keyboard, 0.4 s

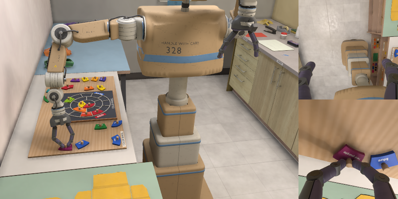R -369 863 1090, 15 95 -29, 88 0 47, 9, tips 0 -11 146, 0 14 147. L 353 389 1063, 0 100 0, -99 0 -17, 126, tips 0 75 146, 0 -74 147. Base. Camera 897, 1 49 87, 100 -3 0

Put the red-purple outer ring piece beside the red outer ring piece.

R> d5 r37 w13 q3 x9 thumb 0 10 -5 index 0 -14 -8
